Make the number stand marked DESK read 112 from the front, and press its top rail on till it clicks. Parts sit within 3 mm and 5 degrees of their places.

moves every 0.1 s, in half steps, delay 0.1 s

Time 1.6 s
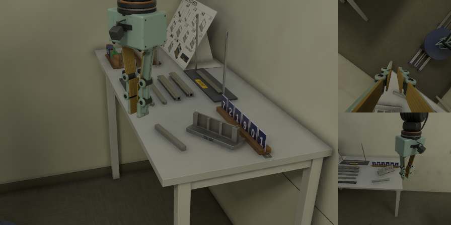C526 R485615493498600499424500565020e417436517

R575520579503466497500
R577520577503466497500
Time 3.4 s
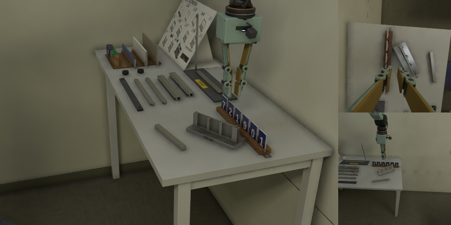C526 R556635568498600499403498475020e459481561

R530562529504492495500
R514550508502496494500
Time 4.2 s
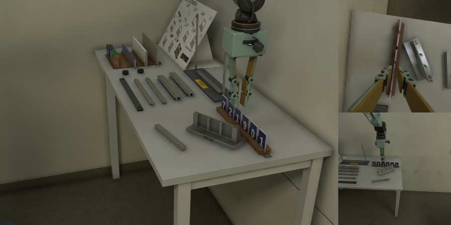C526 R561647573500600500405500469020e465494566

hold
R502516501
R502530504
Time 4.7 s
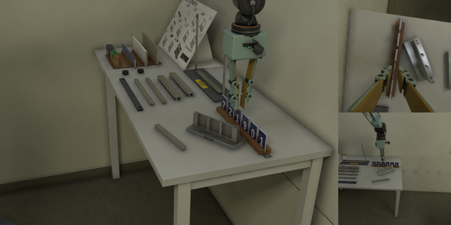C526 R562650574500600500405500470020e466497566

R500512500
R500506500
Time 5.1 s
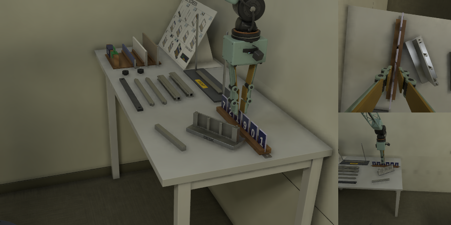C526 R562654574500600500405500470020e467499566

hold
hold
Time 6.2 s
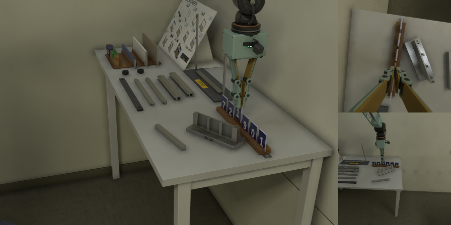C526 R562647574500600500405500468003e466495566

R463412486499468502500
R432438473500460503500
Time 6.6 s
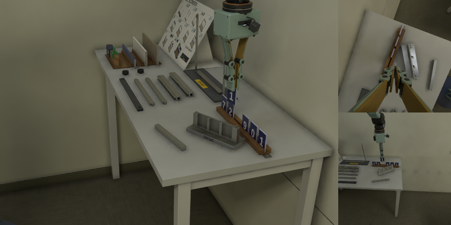C526 R552631570502600500416502446003e457478564

R402506465499460504500
R414514469498470506500
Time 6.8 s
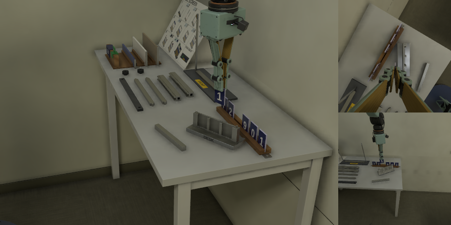C526 R541630567503600500426502433003e452469562

R445522482498484506500
R472526490498494506500
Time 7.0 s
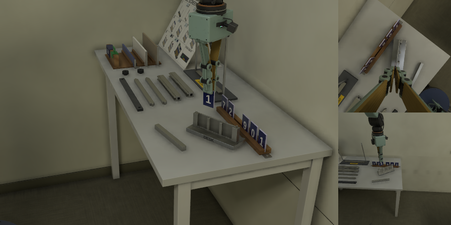C526 R533632564502600500433502426003e449464560

R491518495499498504500
hold
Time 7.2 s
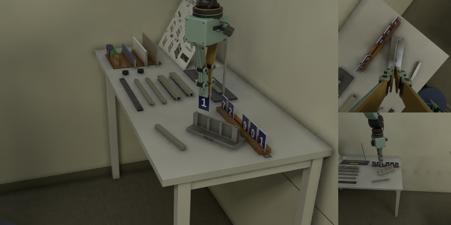C526 R531635563500600500434500425003e449464559

hold
hold
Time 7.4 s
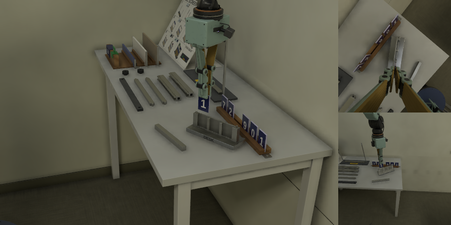C526 R531635563500600500434500425003e449465559

R502510501
R502520501
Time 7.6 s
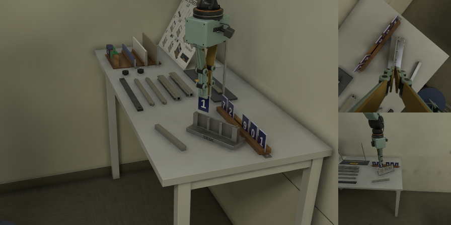C526 R531635563500600500434500425003e449465559

R503526500
R500524500
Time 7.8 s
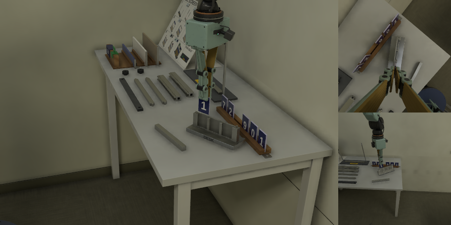C526 R531638563500600500434500425003e450466560

R500526500
R500534500
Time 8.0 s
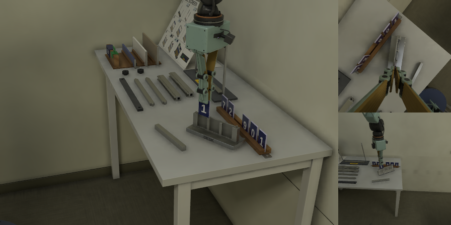C526 R531640563500600500434500425003e451468560

R500542500
R500544500
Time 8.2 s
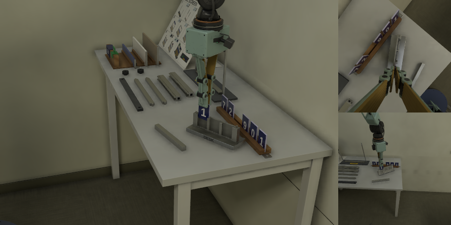C526 R532644563500600500434500425003e453470560

R500538500
R500528500
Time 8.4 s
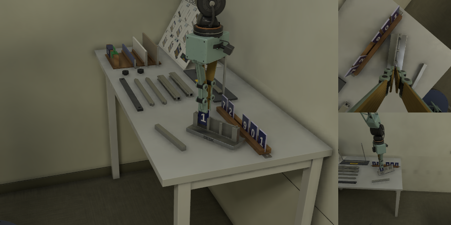C526 R532649563500600500434500425003e455473560

R500514500
hold
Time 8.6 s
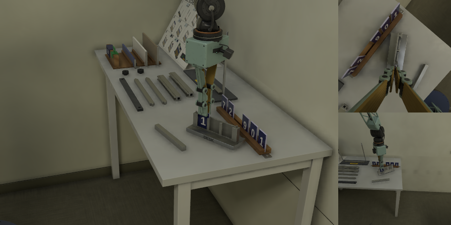C526 R532651563500600500434500425004e456475560

hold
R500502500500500500514
hold
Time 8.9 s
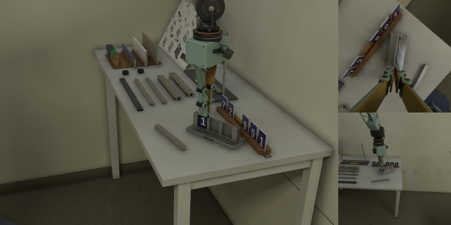C526 R532651563500600500434500425003e456476560

hold
hold
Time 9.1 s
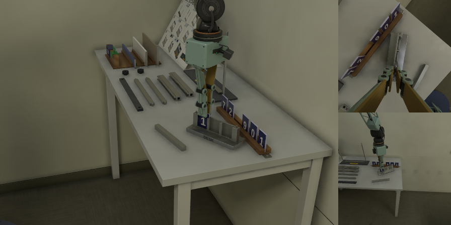C526 R532651563500600500434500425015e456476560

hold
hold
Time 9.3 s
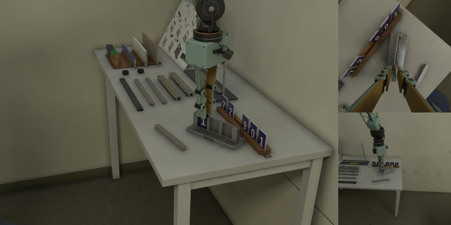C526 R532651563500600500434500425020e456476560

hold
hold
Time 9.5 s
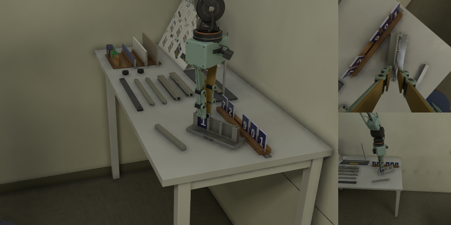C526 R532651563500600500434500425020e456476560

hold
R501480498
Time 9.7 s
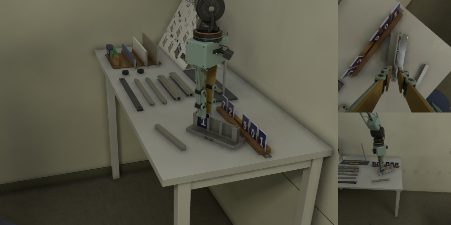C526 R532651563500600500434500425020e456476560

R507462495500502500500
R532454479500510500500
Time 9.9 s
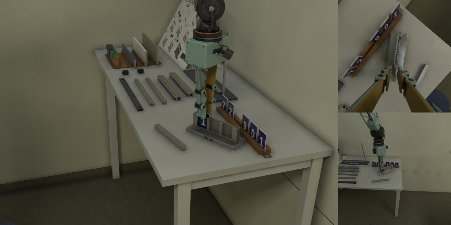C526 R532650563500600500434500425020e456475560

R560466461500518500500
R579482446502526501500
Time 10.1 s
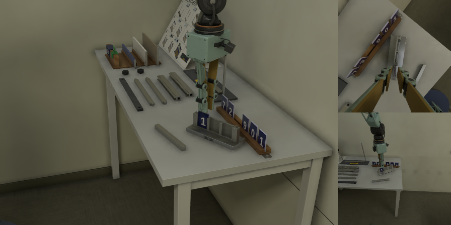C526 R534645561501600500432500427020e454473559

R585494442502532501500
R589502441500536500500
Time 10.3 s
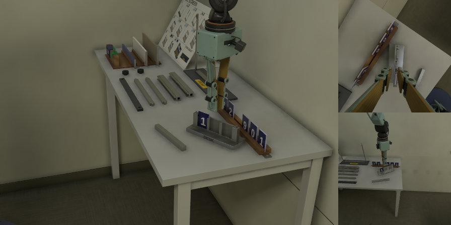C526 R542642556500600500426500433020e457476555

R590504442498536499500
R588502442498536496500
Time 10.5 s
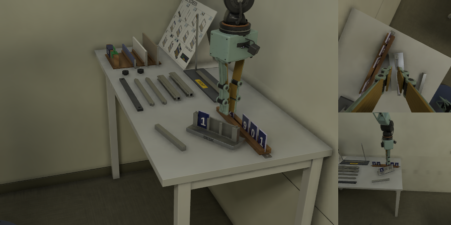C526 R551642550498600501418499443020e461483551

R588506442498534496500
R581512447498526496500
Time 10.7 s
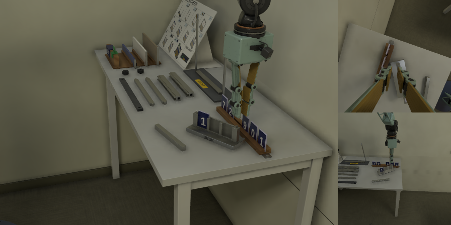C526 R560642544498600500411498455020e464491547

R569518456498520496500
R544524471499512494500
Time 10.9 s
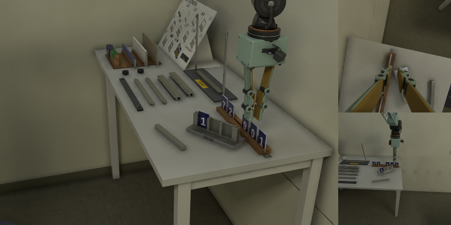C526 R569643538498600500407498464020e468500544

R521524486
R508516496
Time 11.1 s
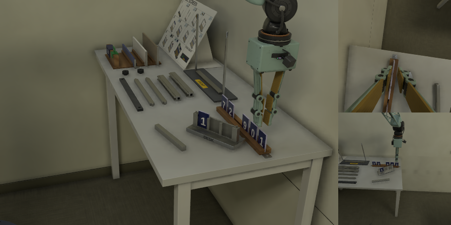C526 R574645535498600501405498469020e470507542

R503508500
hold
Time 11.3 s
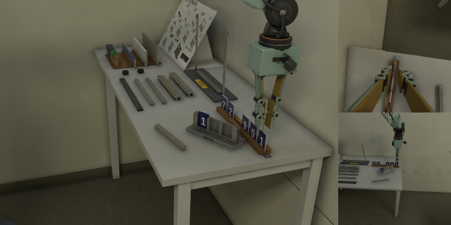C526 R575647534499600501405499469020e471509541

hold
R500516500
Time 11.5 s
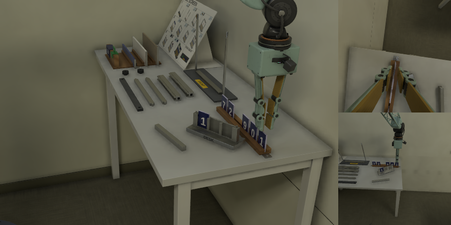C526 R575647534500600500405500469020e471508542

R500530500
R500534500
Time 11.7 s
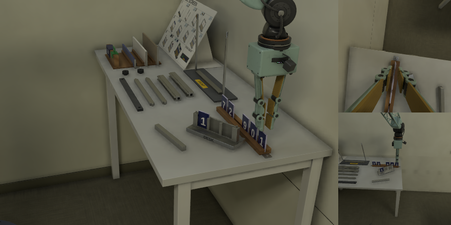C526 R575648534500600500405500469020e471508542

R500522500
hold
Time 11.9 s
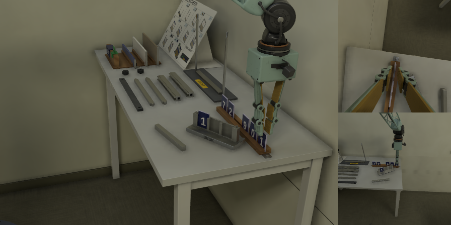C526 R575652534500600500405500469020e471511542

R500504500
hold
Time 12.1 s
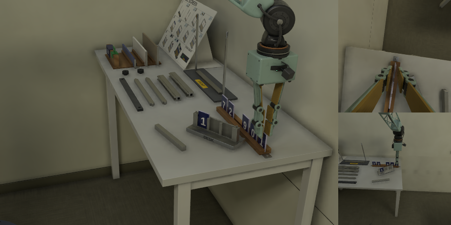C526 R575653534500600500405500469020e472511542

R500500500500502500480
hold
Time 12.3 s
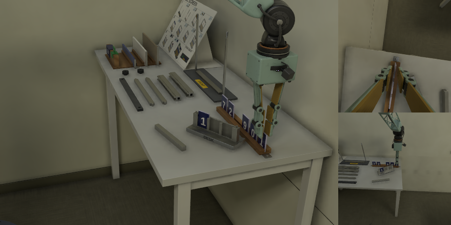C526 R575653534500600500405500469020e472511542

R500500500500500500500
hold
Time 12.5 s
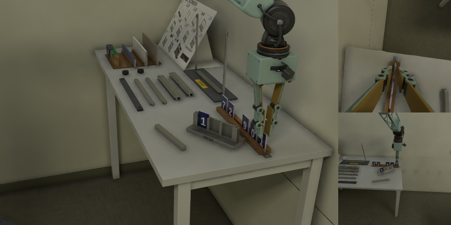C526 R575653534500600500405500470014e472511542

hold
hold
